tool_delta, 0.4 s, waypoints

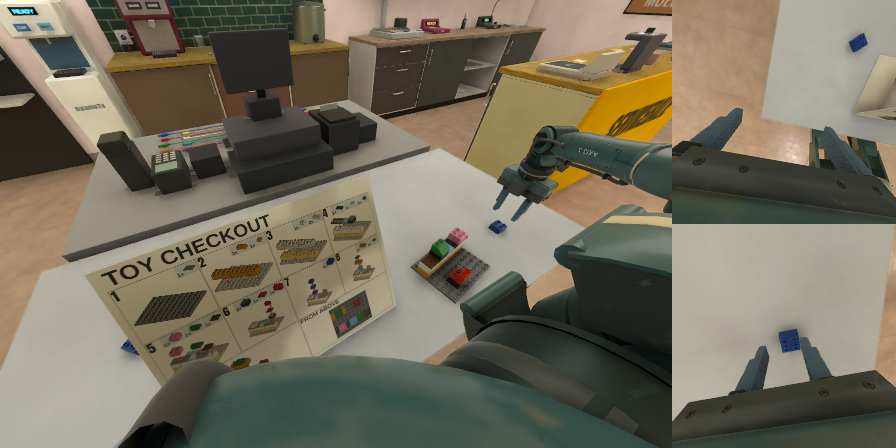R 487 441 499, 0 100 0, 50 0 -87, 45. L -462 257 -69, 0 100 0, 88 0 48, 110. Base. Head -29 45. Camera 504, 0 70 71, 100 0 0

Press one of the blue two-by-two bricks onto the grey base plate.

R492505512500500502500 L500500500 B500500500 E501500
